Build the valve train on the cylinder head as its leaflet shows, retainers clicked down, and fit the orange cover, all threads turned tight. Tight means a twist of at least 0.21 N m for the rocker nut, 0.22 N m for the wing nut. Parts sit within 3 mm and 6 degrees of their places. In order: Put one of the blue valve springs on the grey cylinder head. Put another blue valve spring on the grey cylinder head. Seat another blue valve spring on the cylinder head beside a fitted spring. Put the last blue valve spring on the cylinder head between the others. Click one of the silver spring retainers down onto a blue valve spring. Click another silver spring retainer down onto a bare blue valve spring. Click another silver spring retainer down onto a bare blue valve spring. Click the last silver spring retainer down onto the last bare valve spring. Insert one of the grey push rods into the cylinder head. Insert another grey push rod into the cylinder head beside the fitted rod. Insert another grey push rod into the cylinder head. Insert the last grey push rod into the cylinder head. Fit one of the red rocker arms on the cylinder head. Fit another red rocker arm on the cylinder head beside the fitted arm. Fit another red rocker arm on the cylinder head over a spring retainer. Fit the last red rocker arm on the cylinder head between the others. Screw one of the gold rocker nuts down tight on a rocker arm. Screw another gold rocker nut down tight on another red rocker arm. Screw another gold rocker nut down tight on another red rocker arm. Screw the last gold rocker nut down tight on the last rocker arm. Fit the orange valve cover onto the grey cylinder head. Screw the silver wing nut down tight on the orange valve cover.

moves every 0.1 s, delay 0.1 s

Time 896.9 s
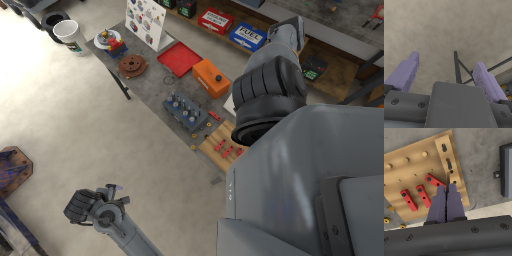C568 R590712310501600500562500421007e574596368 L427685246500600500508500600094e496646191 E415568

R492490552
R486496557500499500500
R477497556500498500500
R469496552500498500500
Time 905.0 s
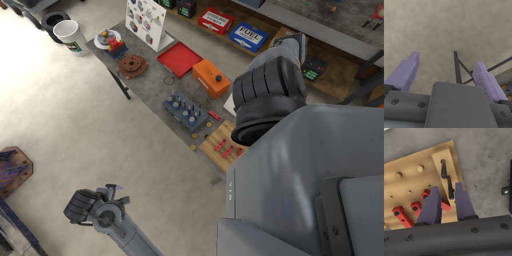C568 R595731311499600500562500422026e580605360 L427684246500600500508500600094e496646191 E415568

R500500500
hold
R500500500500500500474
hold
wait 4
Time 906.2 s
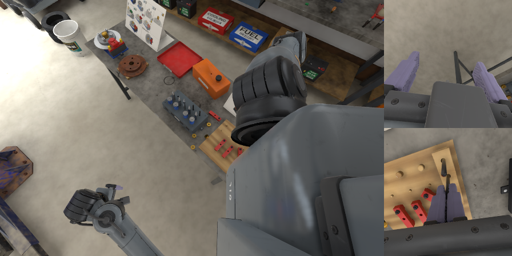C568 R595728311500600500562500422007e580603362 L427684246500600500508500600094e496646191 E415568

R492471516e478482520
R486478533500499500500e469477524
R482483548e463471525
R477486553500499500500
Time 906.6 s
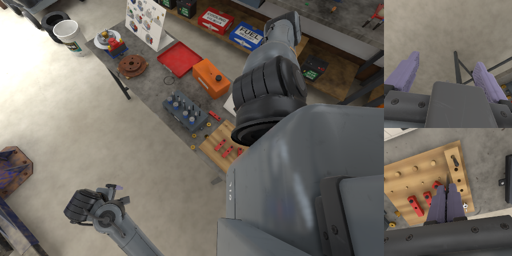C568 R592714319500600500563500422007e570593371 L427685246500600500508500600094e496646191 E415568

R471488551
R466489548500499500500
R463489545500498500500
R457490541
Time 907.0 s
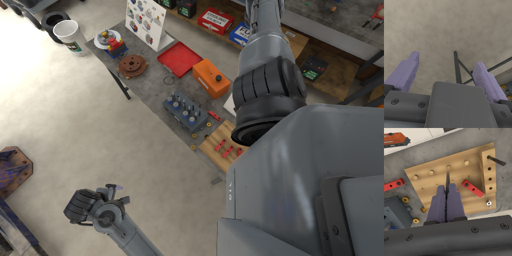C568 R580708342500600500564500423007e553579380 L427684246500600500508500600094e496646191 E415568

R455491537500499500500
R451492533500498500500
R449493530500498500500
R449494530500498500500
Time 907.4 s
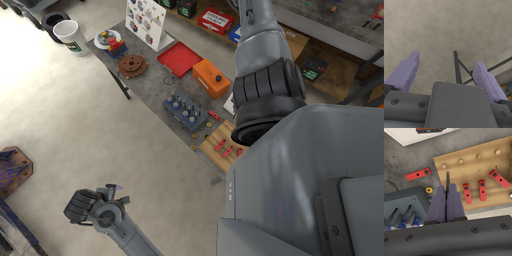C568 R559704359500600500566500425007e538565381 L427684246500600500508500600094e496646191 E415568

R450494532500498500500
R450496533500498500500
R450497532
R449498529500498500500
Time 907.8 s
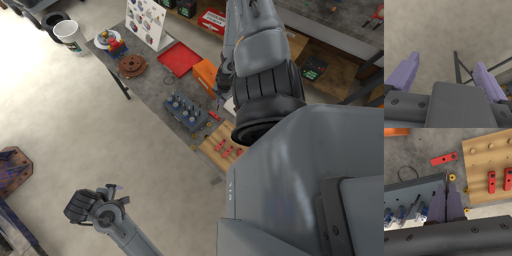C568 R537702373500600500568500427007e532557380 L427684246500600500508500600094e496646191 E415568

R447500528
R446501526500499500500e503513502
R446502523500499500500e504518502
R450503519500499500500e511528503
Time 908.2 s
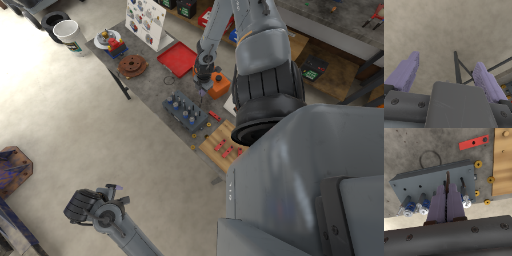C568 R513702386500600500570500428007e532558381 L427684246500600500508500600094e496646191 E415568

R455503516500499500500e525543501
R463504515e534557497
R472509509e525561492
R485511503e510543492
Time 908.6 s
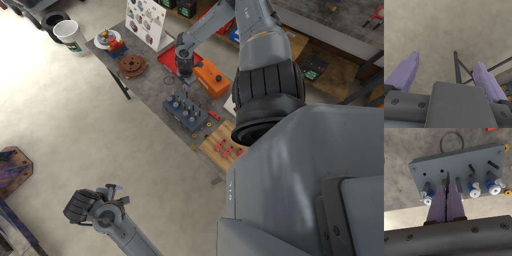C568 R493703394499600499570500429007e541577381 L427684246500600500508500600094e496645191 E415568

R493508500500499500500e502521495
R498503501
hold
hold
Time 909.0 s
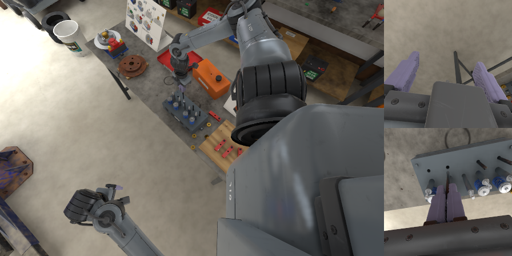C568 R489706395499600499571500429007e544590378 L427685246500600500508500600094e496646191 E415568

hold
R501512501
R501524501
R501526499
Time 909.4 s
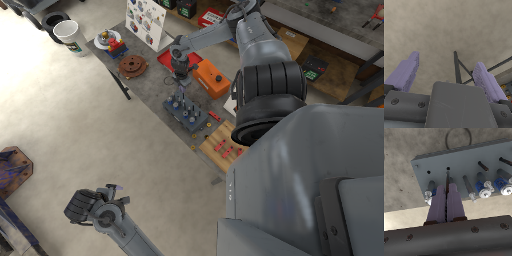C568 R489710395500600499571499430007e544592378 L427685246500600500508500600094e496646191 E415568

R500522500
R500524501
R500528499
R499526499
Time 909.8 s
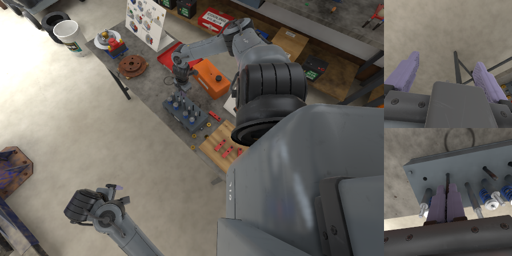C568 R489722395499600499571499429007e542603374 L427685246500600500508500600094e496646191 E415568

R500520500
R500513501
R500507500
R500502500
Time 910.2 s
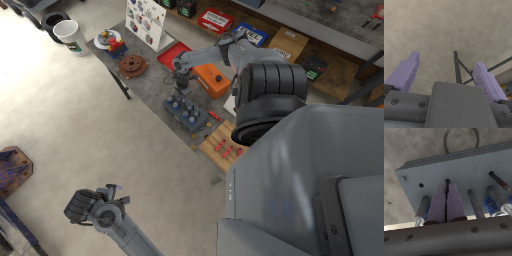C568 R489729395499600499571500429007e539611370 L427685246500600500508500600094e496646191 E415568

hold
hold
R500500500
hold
hold
hold
R500500500500500500519
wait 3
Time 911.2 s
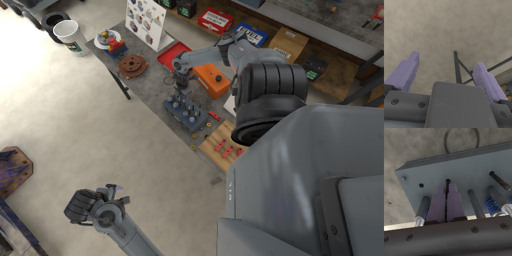C568 R489729395499600499571500429007e539611370 L427685246500600500508500600094e496646191 E415568

hold
hold
R501495500
R503481499
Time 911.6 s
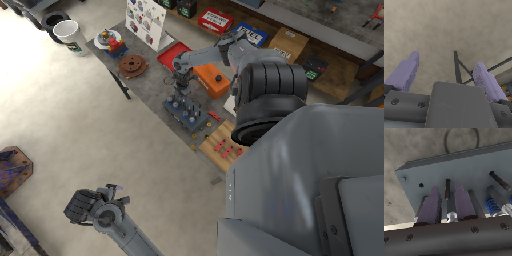C568 R489729395499600499571500429026e539611370 L427685246500600500508500600094e496646191 E415568

R509470496501500501500
R519467489501498501500
R531474479500496500500e511443519
R541487472499495500500e495440517
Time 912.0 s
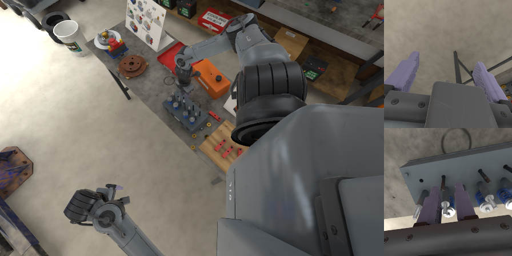C568 R494718392499600500572501430026e546598376 L427685246500600500508500600094e496646191 E415568

R548497467499493500500e484447511
R551500463499492500500e479460506
R551499465500492500500e482473502
R552500465500491500500
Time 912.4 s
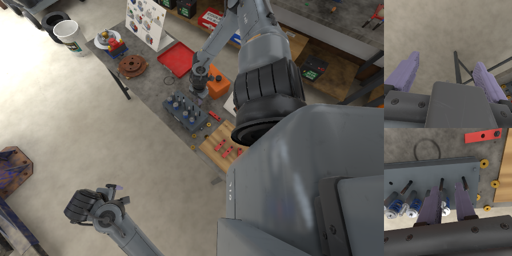C568 R513715378499600500579501438026e541575381 L427685246500600500508500600094e496646191 E415568

R551500465500490500500
R550500466500490500500
R551500466500489500500
R551500465500489500500
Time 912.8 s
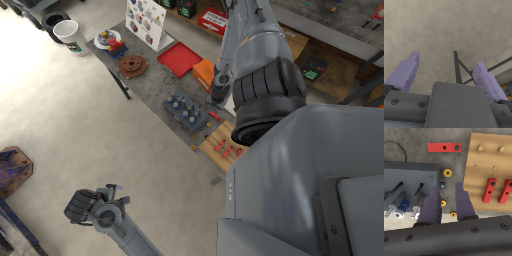C568 R536715362499600500587501450026e539571381 L427685246500600500508500600094e496646191 E415568

R550501465500490500500
R551502466500490500500
R551503466500489500500e528519494
R551503465500490500500
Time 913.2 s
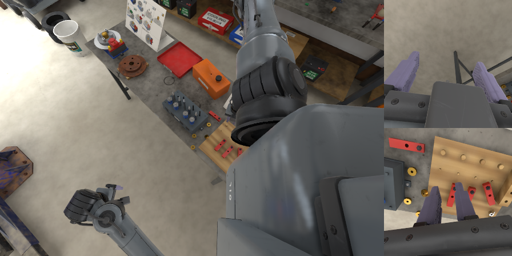C568 R559715347499600500594501465026e549577380 L427685246500600500508500600094e496646191 E415568

R549505465500491500500
R552506465500491500500e535526485
R550507466500492500500e535527481
R546508467500493500500e535525478
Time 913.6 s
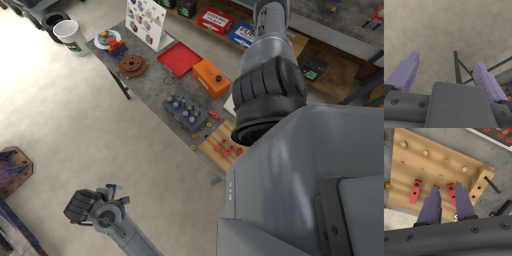C568 R582717331500600500598500480026e563588375 L427685246500600500508500600094e496646191 E415568

R543509471500495500500
R531512479500497500500
R519511487501498500500
R508506494
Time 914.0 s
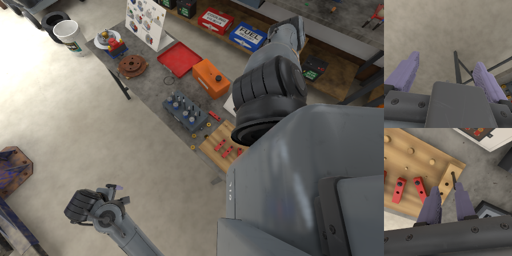C568 R600722319500600500599500488026e577598366 L427685246500600500508500600094e496646191 E415568

hold
hold
hold
R498507501499500500500
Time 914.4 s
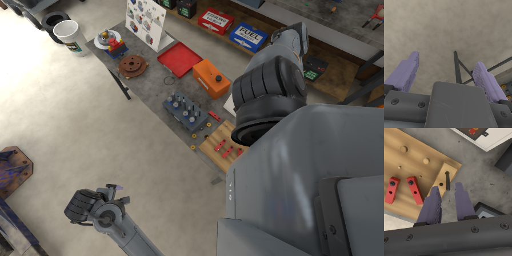C568 R602723317499600501599501489026e579600364 L427685246500600500508500600094e496646191 E415568

R497514501499500499500
R498516500
R500515500
R500511501
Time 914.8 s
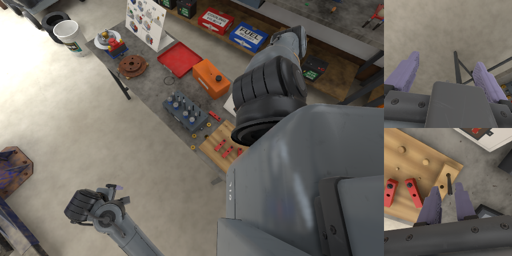C568 R602728317500600500599500489026e579602363 L427685246500600500508500600094e496646191 E415568

R499506500
R500503500
hold
hold
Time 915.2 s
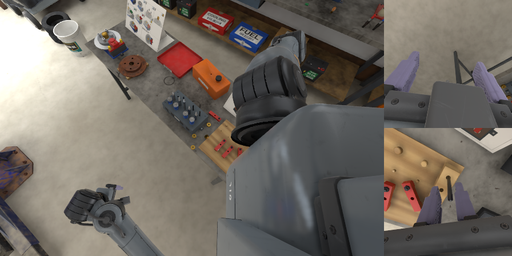C568 R602732317500600500599500489026e580604361 L427685246500600500508500600094e496646191 E415568

hold
R500499500500500500474
hold
hold
hold
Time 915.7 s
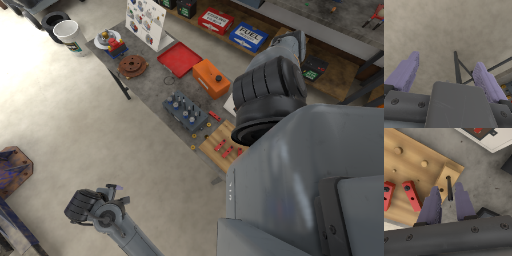C568 R602731317500600500599500489019e580604361 L427685246500600500508500600094e496646191 E415568

hold
hold
R500491500
R500473500
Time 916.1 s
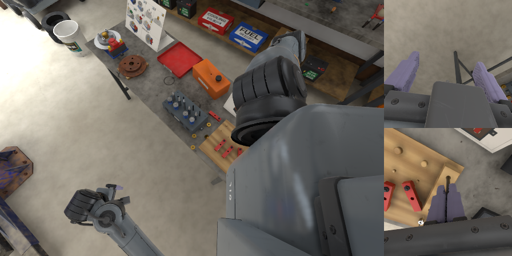C568 R602731317500600500599500489007e580604361 L427685246500600500508500600094e496646191 E415568

R496464503e487481517
R489467508e480482519
R478474517500502501500e474480521
R467481528499504501500
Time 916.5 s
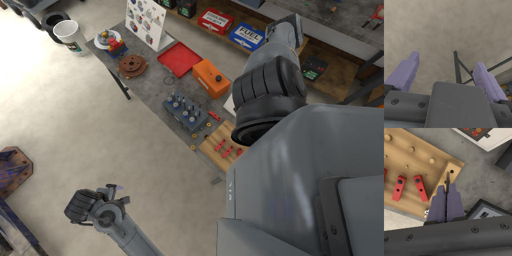C568 R598716320501600500599499488007e574596368 L427685246500600500508500600094e496646191 E415568

R461486538499506500500
R463487545500506500500
R464488546500507500500
R461489544500507500500
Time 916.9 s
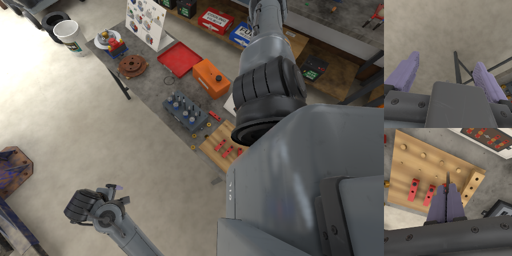C568 R582710338500600500598500479007e558583378 L427685246500600500508500600094e496646191 E415568

R456490541499507500500
R452491537499508501500
R449492532500508500500
R447492526500508500500
